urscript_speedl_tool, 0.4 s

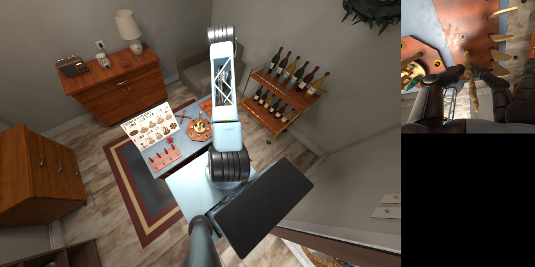R 176 974 845, 3 100 1, 93 -3 36, 11, tips 0 -19 175, 30 120 161, 0 16 177, -30 122 159. Camera 1150, 0 87 49, 100 0 0

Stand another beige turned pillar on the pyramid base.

speedl(in_tool([0.000, 0.001, -0.013, 0.00, 0.00, 0.00]), a=5)
rq_move(255)
set_thumb([0.000, 0.009, -0.005])
set_index([0.000, -0.024, 0.016])
set_middle([0.000, -0.011, -0.009])
set_ring([0.000, -0.022, 0.018])
